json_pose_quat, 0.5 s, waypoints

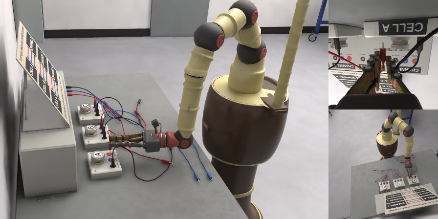R 683 175 905, 98 -19 -7, 19 98 -2, 11. Base. Camera 922 1387 1736, -30 -83 -48, -95 30 8
{"arm": {"position": [0.683, 0.175, 0.905], "rotation": [0.679, 0.064, 0.728, -0.071], "gripper": 0.011}, "base": [0.000, 0.000, 0.000]}

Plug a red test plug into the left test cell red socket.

{"arm": {"position": [0.685, 0.174, 0.893], "rotation": [0.684, 0.061, 0.723, -0.075], "gripper": 0.001}, "base": [0.000, 0.001, 0.000]}
